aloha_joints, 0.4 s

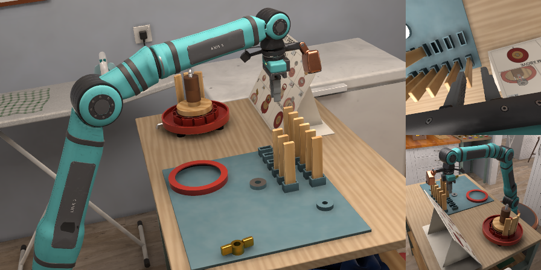R joints -18 19 65 0 95 16, 808 241 194, 0 0 -100, -2 100 0, 27. Base. Camera 486 -1266 820, 5 90 -43, 99 -11 -11
[-0.311, 0.337, 1.140, 0.004, 1.660, 0.288, 0.25, 0.000, 0.000, 0.000]

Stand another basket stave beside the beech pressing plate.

[-0.223, 0.364, 1.119, -0.001, 1.649, 0.120, 0.25, 0.000, 0.000, 0.000]
